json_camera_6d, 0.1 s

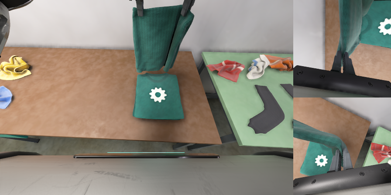R 155 -343 387, 1 18 98, 84 -54 8, 7. L -24 -353 398, 3 18 98, -15 97 -17, 7. Base. Head 0 58. Camera 1337, 0 -53 -85
{"right": {"position": [0.155, -0.343, 0.387], "rotation": [-0.546, -0.824, 0.154, 0.838, -0.539, 0.085], "gripper": 0.007}, "left": {"position": [-0.024, -0.353, 0.398], "rotation": [0.989, 0.139, -0.052, -0.146, 0.974, -0.172], "gripper": 0.007}, "base": [0.000, 0.000, 0.000], "head": [-0.001, 1.011]}

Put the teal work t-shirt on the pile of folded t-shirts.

{"right": {"position": [0.159, -0.361, 0.405], "rotation": [-0.551, -0.828, 0.108, 0.834, -0.549, 0.047], "gripper": 0.005}, "left": {"position": [-0.022, -0.363, 0.412], "rotation": [0.997, 0.074, -0.032, -0.077, 0.991, -0.112], "gripper": 0.006}, "base": [0.000, 0.000, 0.000], "head": [-0.002, 1.010]}
